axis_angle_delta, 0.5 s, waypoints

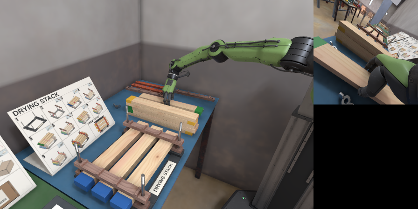R 157 -702 52, 0 1 -100, 94 35 0, 52, tips 16 14 124, 24 81 125, 6 81 125, -10 41 57. Base. Camera 912 -25 609, -60 -63 -50, -73 68 3

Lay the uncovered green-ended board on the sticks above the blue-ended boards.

position: 0.0 0.0 5.9; rotation: -0.90 -0.17 -0.39 0.2; gripper: 3.7; thumb: 0.2 2.7 -0.6; index: -0.1 -1.4 -0.2; middle: 0.0 -1.5 -0.3; ring: 0.0 0.0 0.0
base: 0.0 0.0 0.0
